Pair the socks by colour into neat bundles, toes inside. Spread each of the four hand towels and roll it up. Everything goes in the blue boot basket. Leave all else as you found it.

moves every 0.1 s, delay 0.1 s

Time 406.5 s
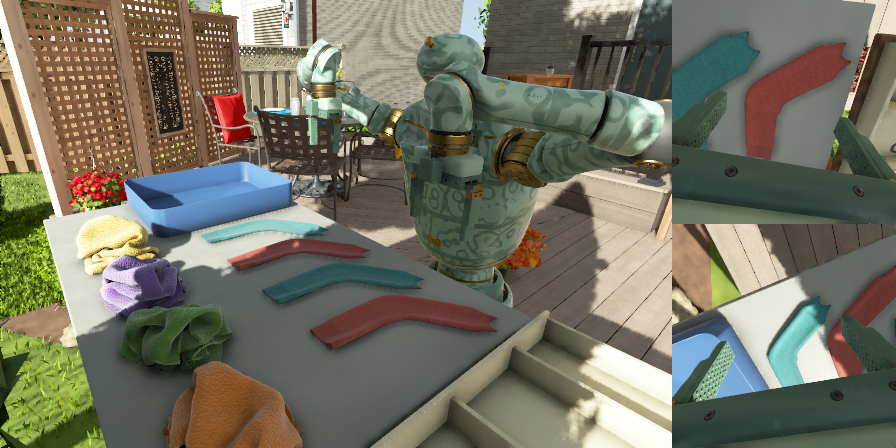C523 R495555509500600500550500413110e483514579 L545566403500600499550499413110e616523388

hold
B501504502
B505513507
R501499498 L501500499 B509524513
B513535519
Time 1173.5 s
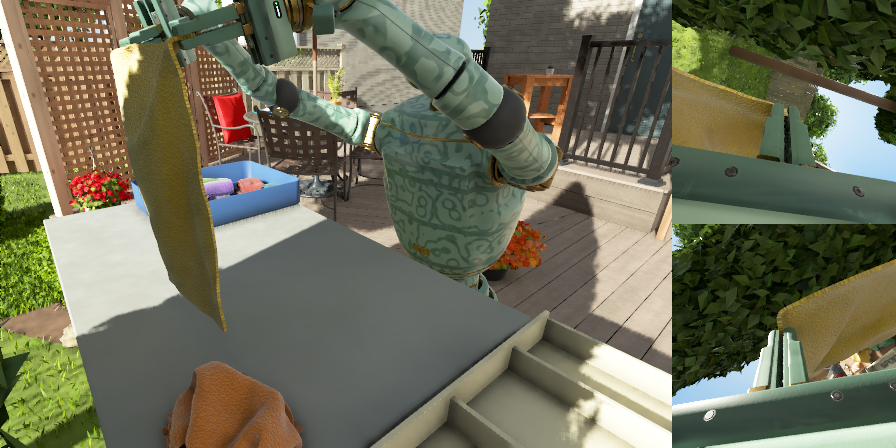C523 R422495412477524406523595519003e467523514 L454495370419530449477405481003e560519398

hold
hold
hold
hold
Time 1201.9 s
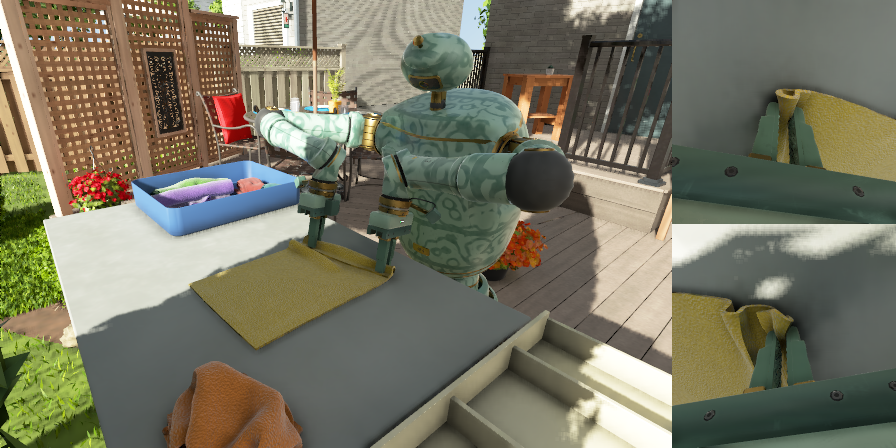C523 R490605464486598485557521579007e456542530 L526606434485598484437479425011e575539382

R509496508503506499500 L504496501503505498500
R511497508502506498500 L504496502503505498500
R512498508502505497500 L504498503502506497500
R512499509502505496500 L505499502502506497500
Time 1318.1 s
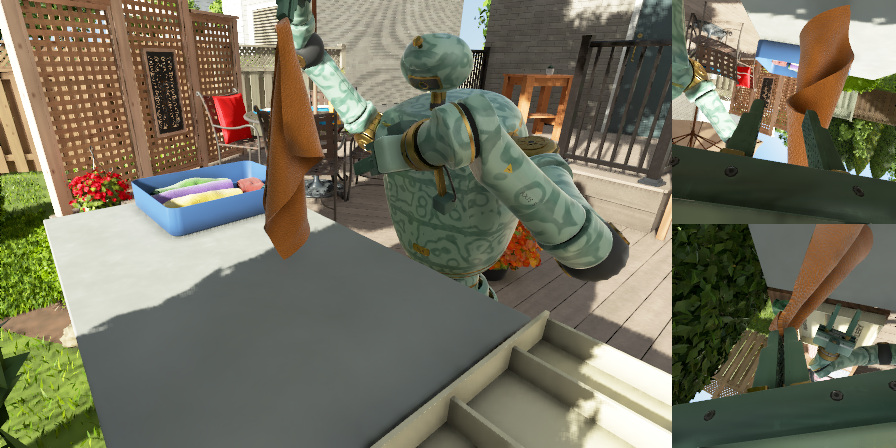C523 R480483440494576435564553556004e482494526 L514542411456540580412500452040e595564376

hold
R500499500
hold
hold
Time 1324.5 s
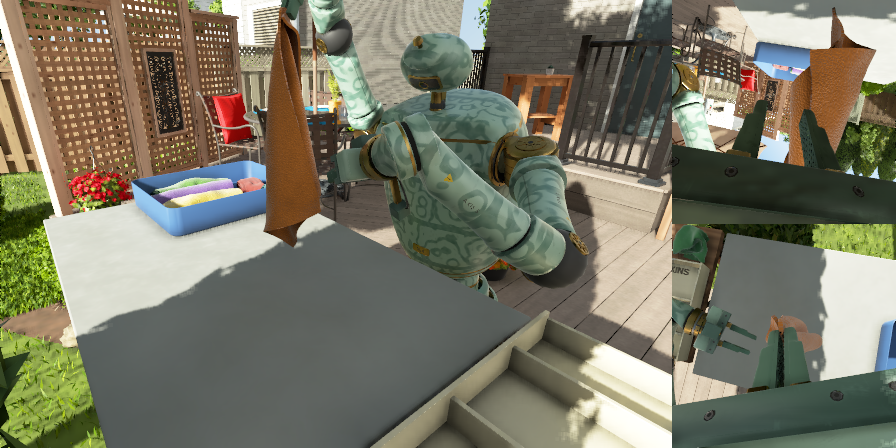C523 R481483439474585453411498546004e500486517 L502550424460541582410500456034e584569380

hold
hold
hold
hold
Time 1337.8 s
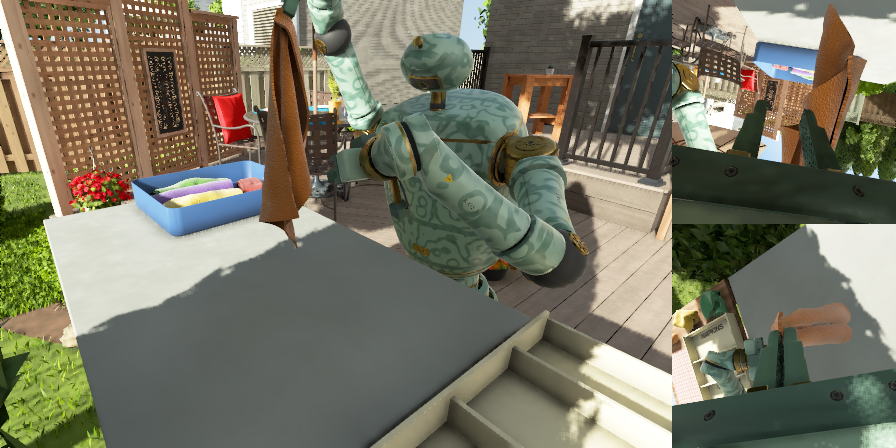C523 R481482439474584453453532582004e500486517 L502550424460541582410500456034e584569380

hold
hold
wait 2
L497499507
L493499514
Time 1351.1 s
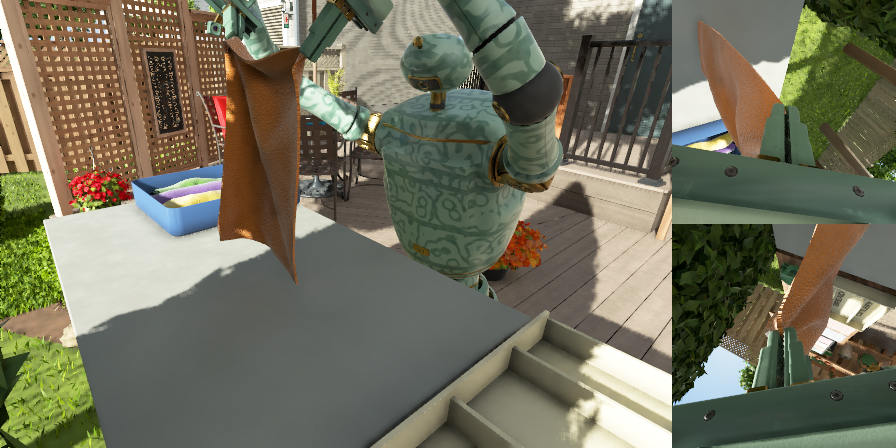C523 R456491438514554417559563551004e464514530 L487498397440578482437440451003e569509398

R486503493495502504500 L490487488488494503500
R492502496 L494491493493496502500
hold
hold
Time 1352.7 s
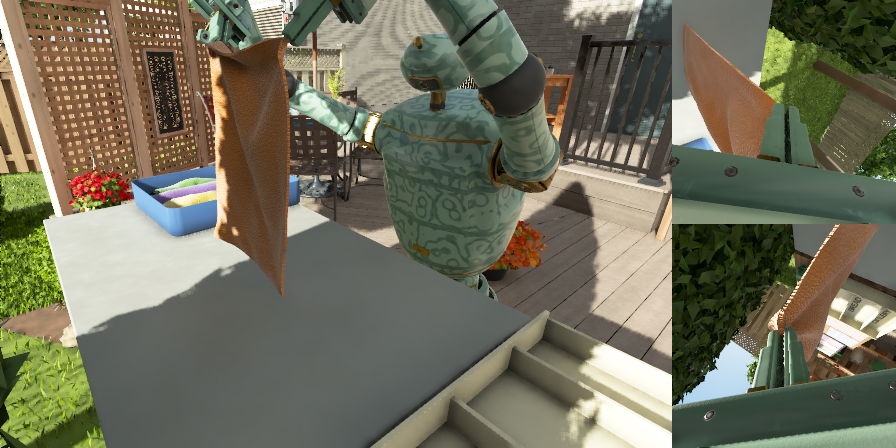C523 R451493435510550414557568546004e463516530 L483495393439573468442432454003e566508401

hold
hold
hold
hold
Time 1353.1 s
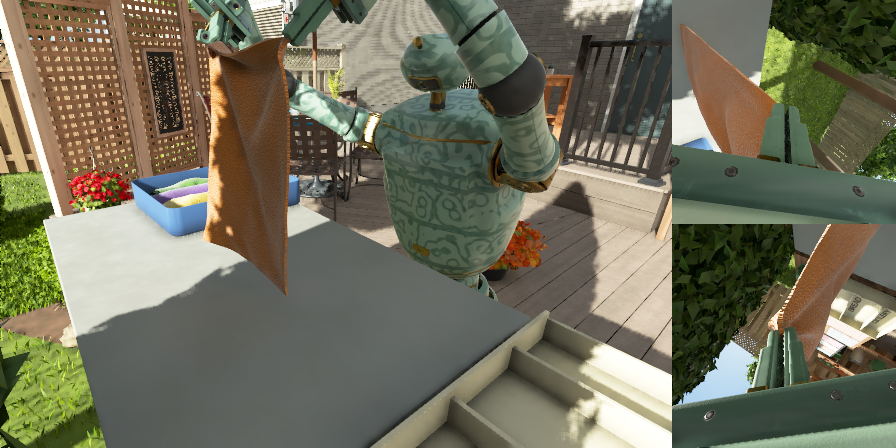C523 R451493435510550414557568546004e463516530 L483494393439573468443432454003e566508401

hold
hold
hold
hold
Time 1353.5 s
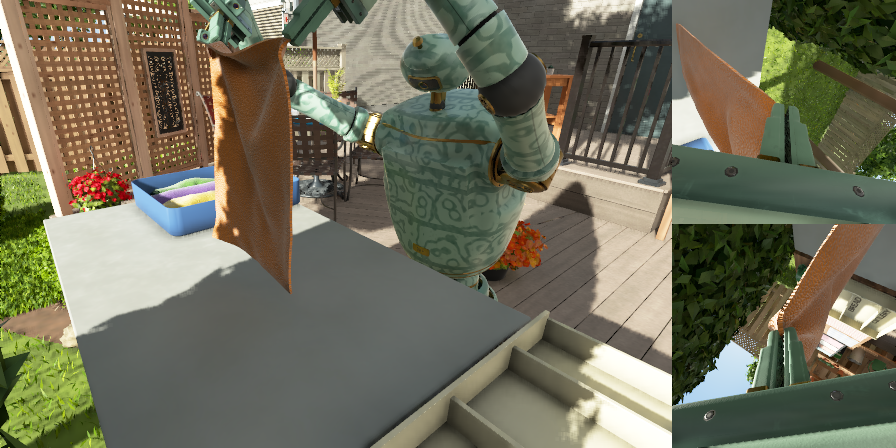C523 R451493435510550414557568546004e463516530 L483494393439573468443432454003e566508401

hold
hold
hold
hold
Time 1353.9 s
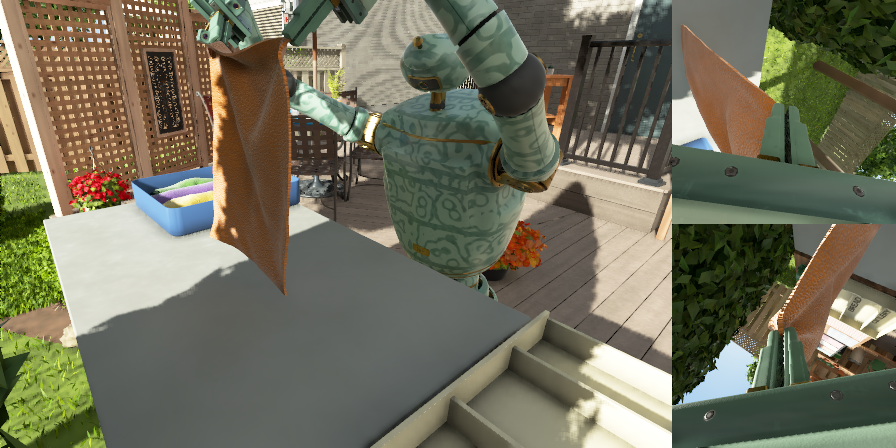C523 R451493435510550414557568546004e463516530 L483494393439573468443432454003e566508401

hold
hold
hold
R494500496498501503500 L495500495497500502500
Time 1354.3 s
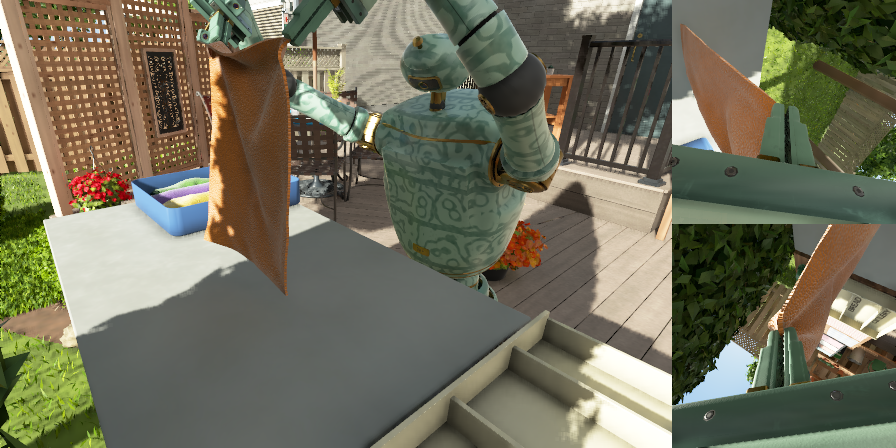C523 R451493435510550414557568546004e463516530 L483494393439573468443432454003e566508401

R487502491496501506500 L488501489495499505500
R483504488496501506500 L485502486495499506500
R483503488496502506500 L486502486495499506500
R485502488496502507500 L487501487495499506500
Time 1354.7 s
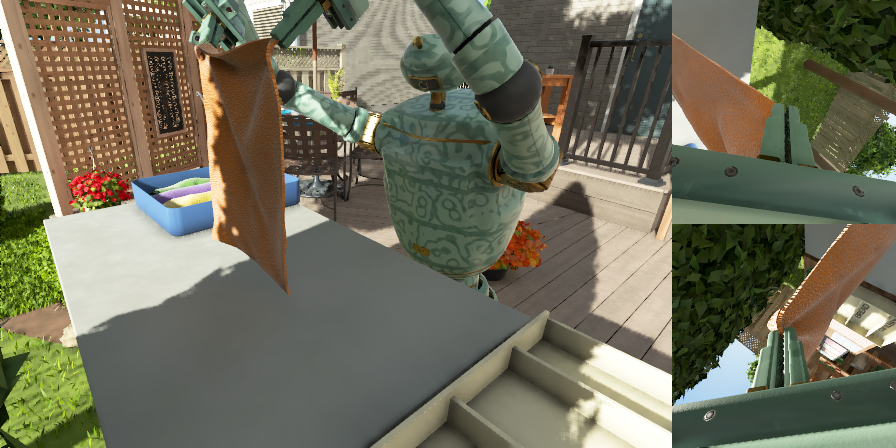C523 R445494431505547412553574542004e463518528 L478496388436567463447426458003e564511400

R485502489496501507500 L486501488495500505500
R485503489496501506500 L486501488495500505500
R485503489496501506500 L486501487495499506500
R487502491496501505500 L489501489495499506500
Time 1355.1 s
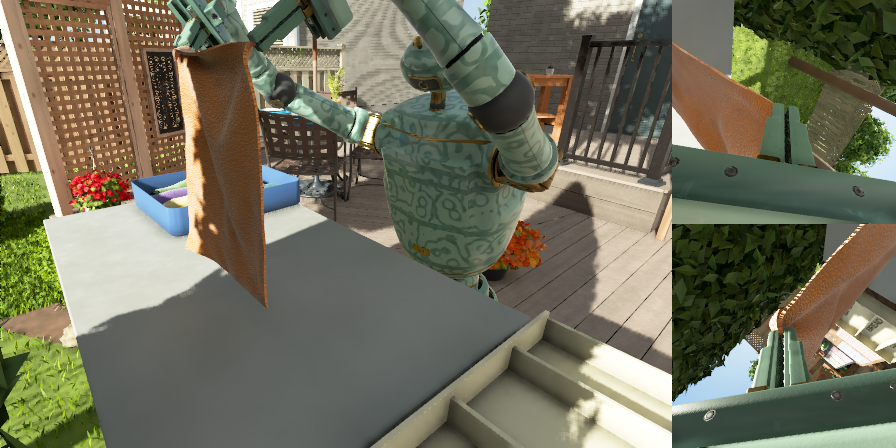C523 R438495426500542409546581537004e464520524 L472496383431559458453420463003e562515399

R490501493497502505500 L491501492496500505500
R491501493497502505500 L491501493496500504500
R491502493497501504500 L491501493497500504500
R490502493497501504500 L491502492497500504500
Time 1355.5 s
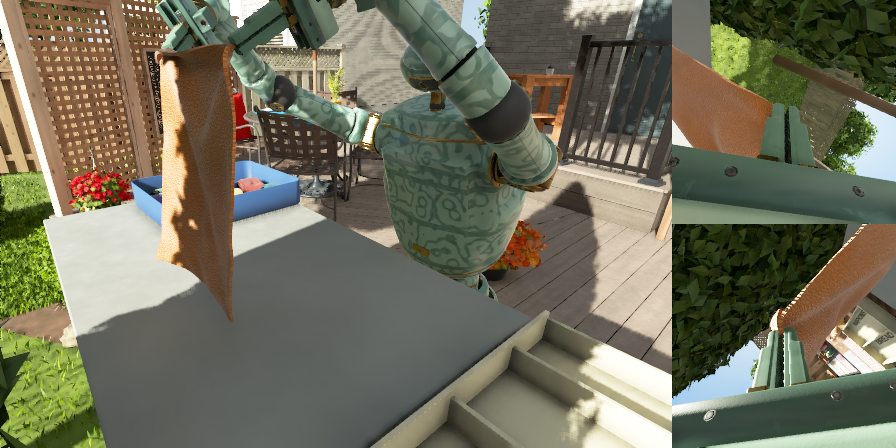C523 R433496422495537407541585532004e464522522 L467497379427552455459415468003e561518398

R490501493497501505500 L491502492497500504500
R491501493497501505500 L492501493496500504500
R491502493497501504500 L492501493496500505500
R491502493497501504500 L492501493497500505500
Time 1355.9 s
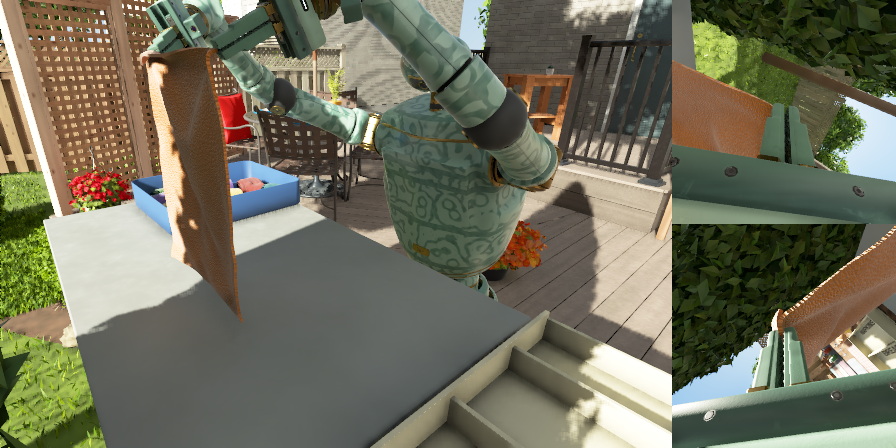C523 R428497419492533406536589528004e464523519 L463498375425545453464411472003e560521397

R491502494497502505500 L491501493497500504500
R491501494497502505500 L491502493497500504500
R492502494497501504500 L492502494497500504500
R495502495 L495501495
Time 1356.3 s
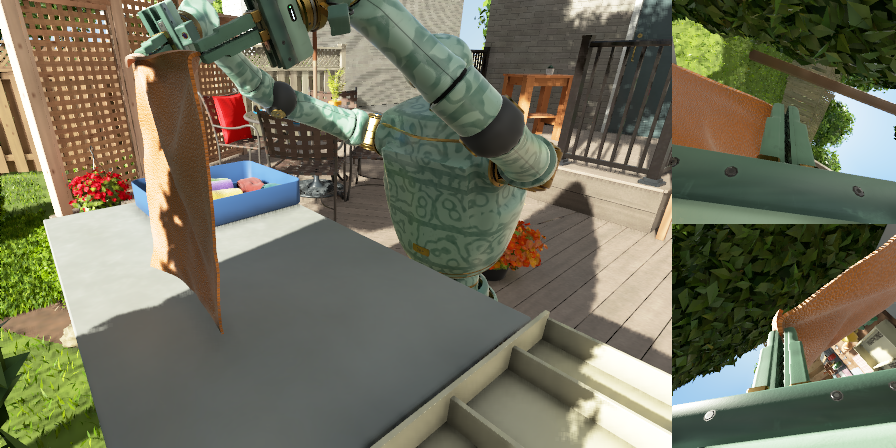C523 R424498416488528405530592524004e464525516 L458500372422539451469408476003e559523397

R498501499 L499501498499500501500
R500500501 L501501501
R501501501 L500502501
R500502500 L500503500
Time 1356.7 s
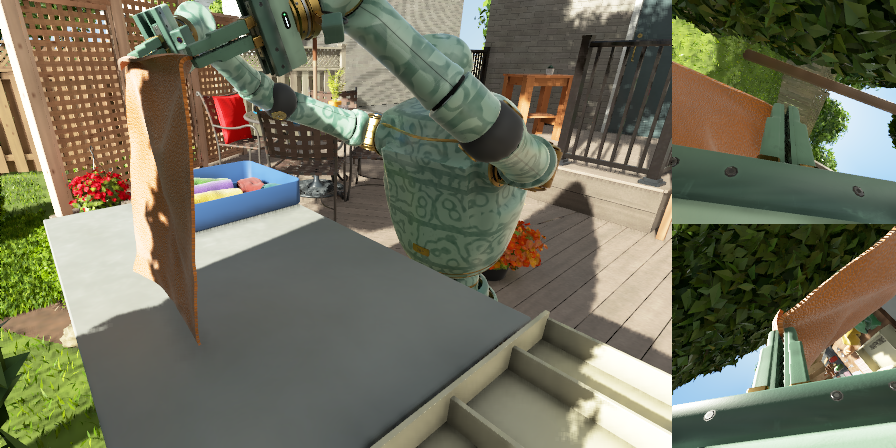C523 R423500415487527405529593523004e464526516 L457501371421537450471407477003e559524396

R500503500 L500502500
R500502500 L500501500
R500502501 L501502501
R503504502501500500500 L503505502500500500500
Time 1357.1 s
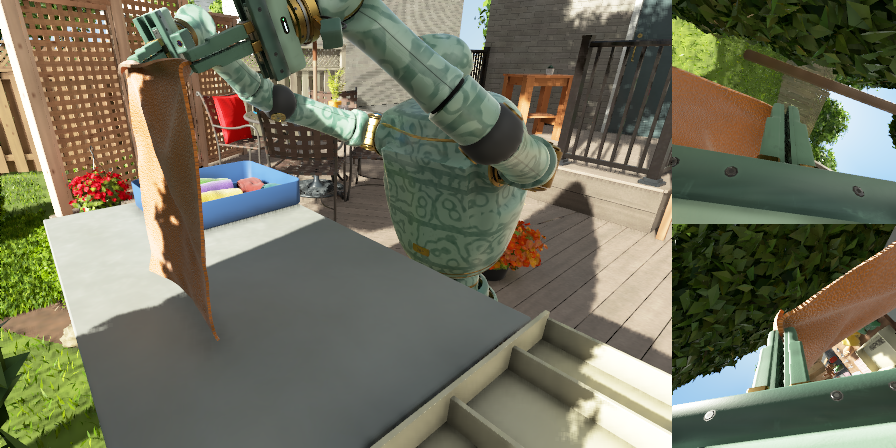C523 R423501414487527405529593523004e464527516 L457502371421537450471407477003e559525396

R505507504501500499500 L505507504501500499500
R506509505501500498500 L506508505502500498500
R506509505501500498500 L506509505
R507508505502499499500 L506509505501500498500
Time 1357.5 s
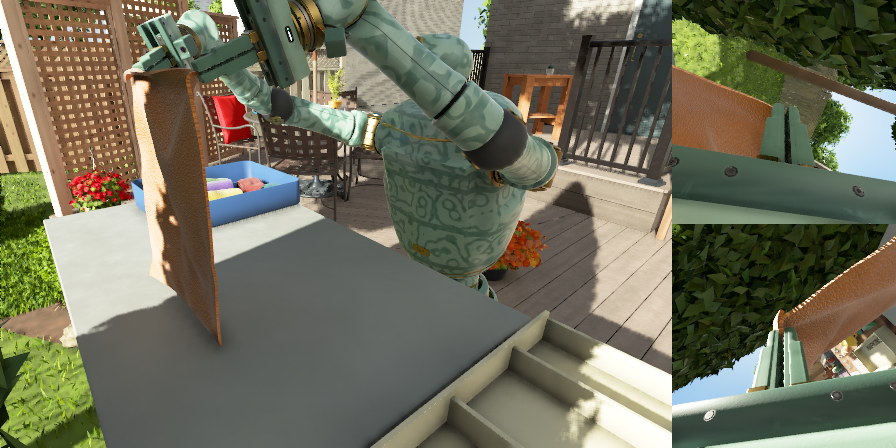C523 R424505416488529405531592524004e461530520 L459506372422539451469408476003e561528393

R507508505502499498500 L507509505502500498500
R509508507502500497500 L509508507503500497500
R511507509502500497500 L511507509503500496500
R512506510503499496500 L512506510503500496500
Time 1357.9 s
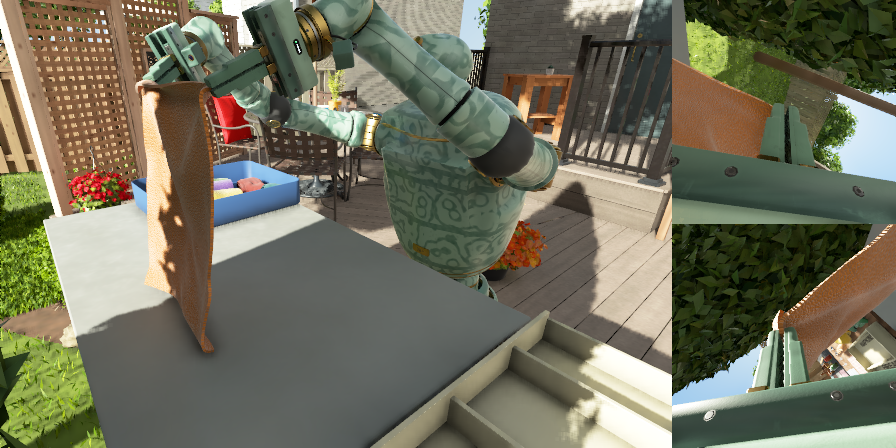C523 R428509418489532406534590527004e459532525 L462510374424544452466410473003e563529391

R513506510503499496500 L513507510503500496500
R513507510503499496500 L513508509503500496500
R512507510503499496500 L512507510503500496500e506495497
R512506510503499496500 L512507510504500495500
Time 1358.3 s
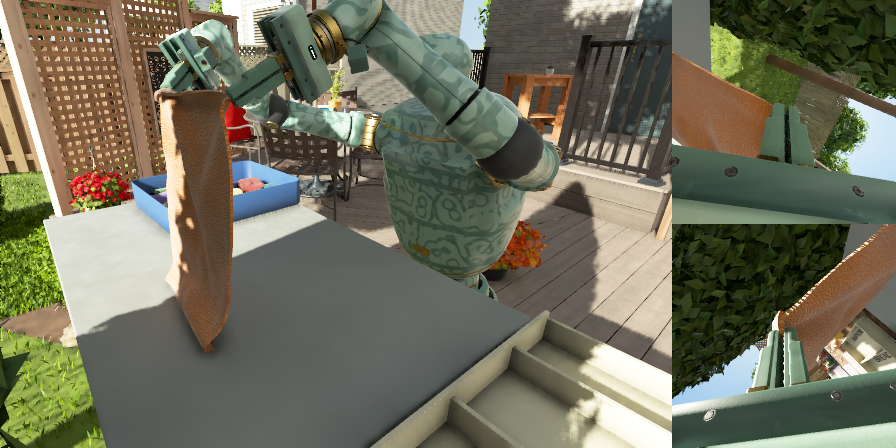C523 R433512422492537407539587531004e457534530 L467513379426550454461413469003e566529390

R513506510503500496500 L513506510504500495500
R512506510503500496500 L512506510503500496500
R512507510503499495500 L512507510503500496500
R512509510504499495500 L512510509503500495500
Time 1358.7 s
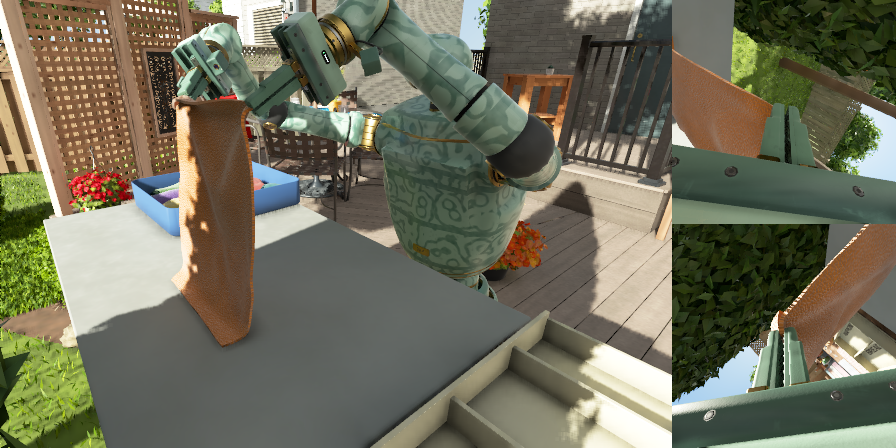C523 R438515427495541409544583535003e456535534 L472516383430556456456418465003e568528388

R512512509504500495500 L512512509504500495500
R512513509504500496500 L512513509504500495500
R512513509503499496500 L512514510503500495500
R512513509503500495500 L512513510503499495500
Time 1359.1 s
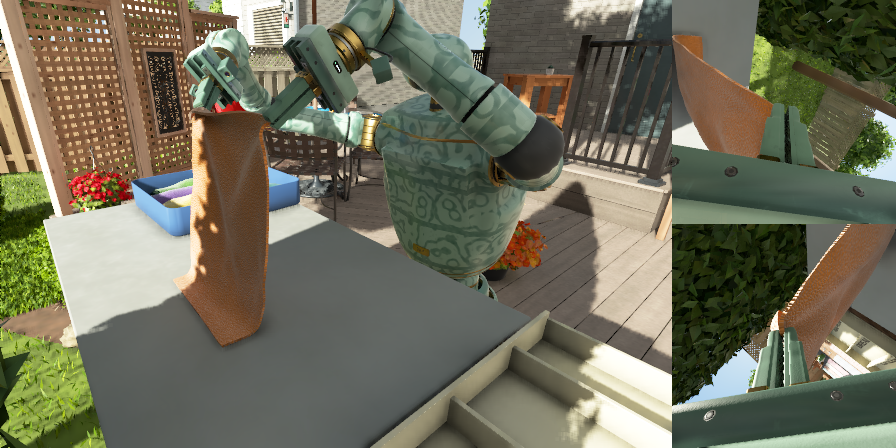C523 R443521431498546411550577539003e455537539 L478522387434563460450423461003e571528387

R512513510504500495500 L511513509504499495500
R512513510504500496500 L512513509504500495500
R511512509504500496500 L511513509503500495500
R507507505 L507508506502500497500
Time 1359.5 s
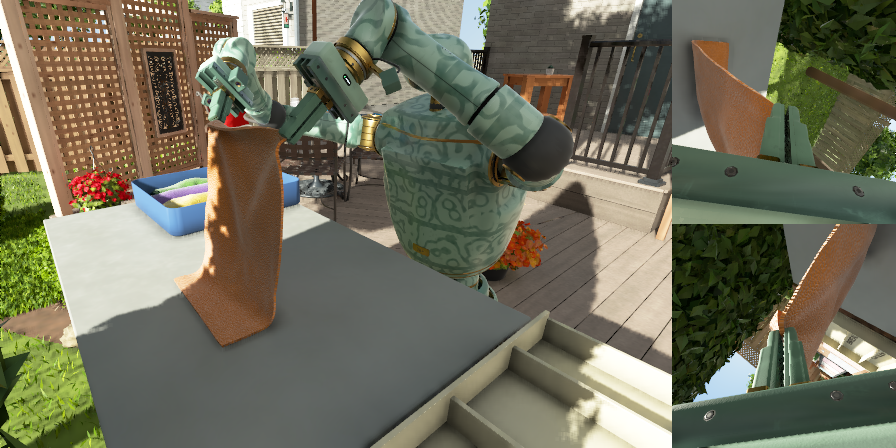C523 R448527435501551414555572543003e454539542 L483528390439570462445428457003e573528385

hold
R501499501500499499500
hold
R501499501500500500500
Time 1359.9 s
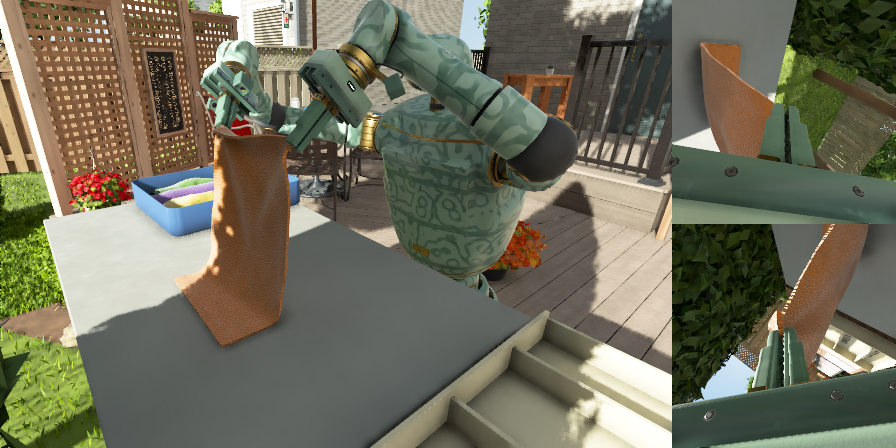C523 R449528436503552415556570545003e454539543 L484530391440571463444430456003e574528385

hold
hold
R500499500
hold
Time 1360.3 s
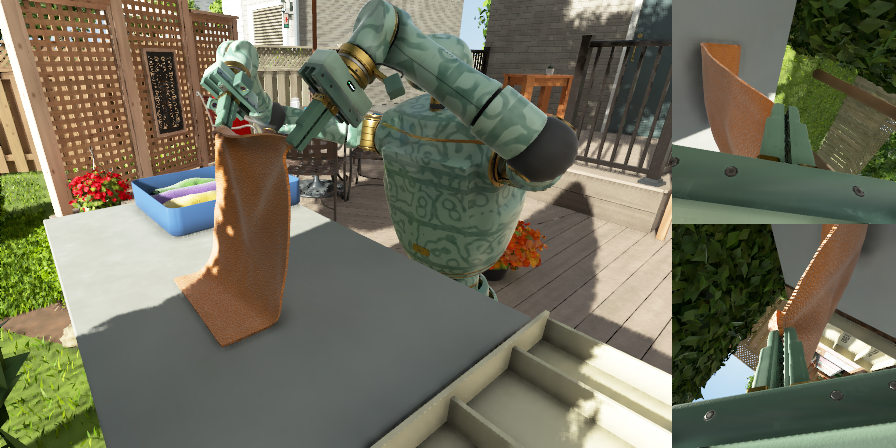C523 R449528436502552415556570545003e454539543 L484530391440571463444430456003e574528385

hold
hold
hold
R502501502 L502501501501500499500
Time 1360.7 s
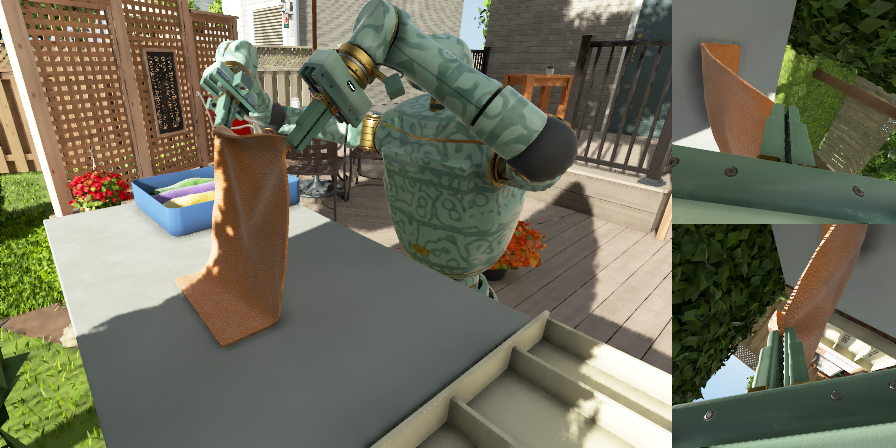C523 R449528435502552415556570545003e454539543 L483530391440571463444430456003e574528385

R508509506502501497500 L508510506502500497500
R514519511505501495500 L514519512504500495500
R517524513506500495500 L517524514505500494500
R517524514506500495500 L517525514505500493500
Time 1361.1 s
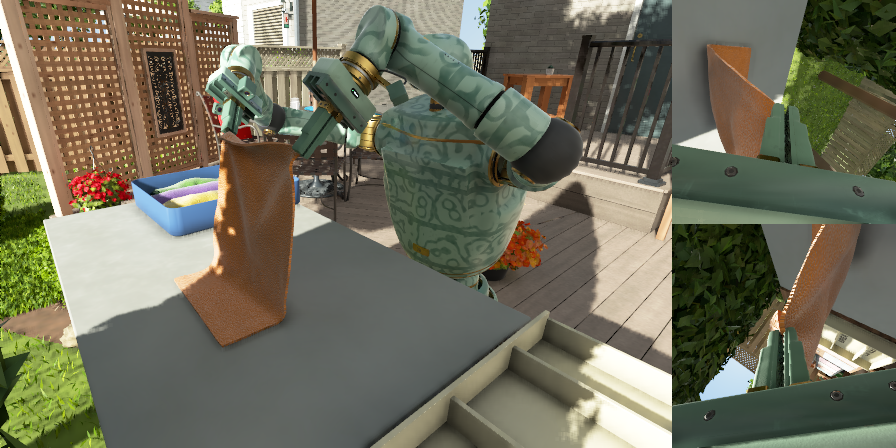C523 R453534439504556417560565547003e454542547 L487535395444575466441435453003e576529384

R517524514506501494500 L517525513506500493500
R517524514506501494500 L517524514506500493500
R518525515507501495500 L519526515505500493500
R520526516507501495500 L520526516504499493500
